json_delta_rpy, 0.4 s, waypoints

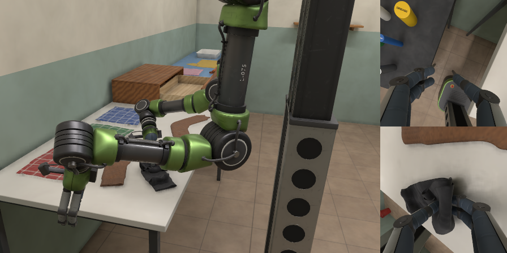R 409 -129 28, -20 38 -90, 44 -79 -43, 8, tips 0 -13 142, 12 12 144, -12 12 144. L 433 373 150, 20 6 -98, 26 -97 0, 34, tips 0 26 145, 12 -25 147, -12 -25 147. Base. Camera 21 938 642, 20 -91 -37, -97 -23 3

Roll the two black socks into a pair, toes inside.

{"right": {"position": {"x": -0.3, "y": 1.4, "z": 1.1}, "rotation": {"roll": -2.4, "pitch": -1.2, "yaw": 0.0}, "grip": 0.00, "thumb": {"thumb_x": 0.0, "thumb_y": 22.2, "thumb_z": -12.1}, "index": {"index_x": 0.0, "index_y": -19.5, "index_z": -9.0}, "middle": {"middle_x": 0.0, "middle_y": -19.5, "middle_z": -8.7}}, "left": {"position": {"x": -0.1, "y": 0.0, "z": 0.1}, "rotation": {"roll": -0.1, "pitch": 0.1, "yaw": 0.0}, "thumb": {"thumb_x": 0.0, "thumb_y": -0.1, "thumb_z": 0.0}, "index": {"index_x": 0.0, "index_y": 0.2, "index_z": 0.1}, "middle": {"middle_x": 0.0, "middle_y": -0.3, "middle_z": 0.0}}, "base": {"forward": -0.1, "left": -0.1, "turn_left": 0.0}}
